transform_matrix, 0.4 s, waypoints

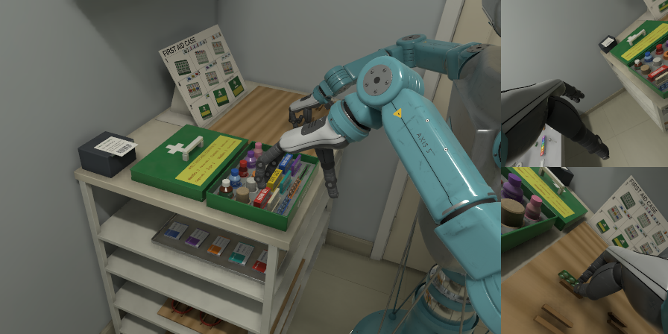R 521 -340 48, 0 0 -100, 99 -15 0, 0, tips 15 36 125, 17 52 126, 7 44 71. L 441 321 293, 0 0 -100, -100 0 0, 96, tips 15 12 123, 21 -106 124, 4 -106 125. Base. Camera 396 864 680, 19 -81 -55, -97 -26 4
right matrix: 0.152 0.988 -0.004 0.521 0.988 -0.152 -0.004 -0.340 -0.005 -0.003 -1.000 0.048; gripper: 0.000; thumb: 0.015 0.036 0.125; index: 0.017 0.052 0.126; middle: 0.007 0.044 0.071
left matrix: 0.000 -1.000 0.000 0.441 -1.000 0.000 0.000 0.321 0.000 0.000 -1.000 0.293; gripper: 0.096; thumb: 0.015 0.012 0.123; index: 0.021 -0.106 0.124; middle: 0.004 -0.106 0.125
base: 0.000 0.000 0.000

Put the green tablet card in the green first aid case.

right matrix: 0.152 0.988 0.001 0.521 0.988 -0.152 0.003 -0.340 0.003 0.001 -1.000 0.056; thumb: 0.015 0.040 0.124; index: 0.017 0.051 0.124; middle: 0.007 0.044 0.069
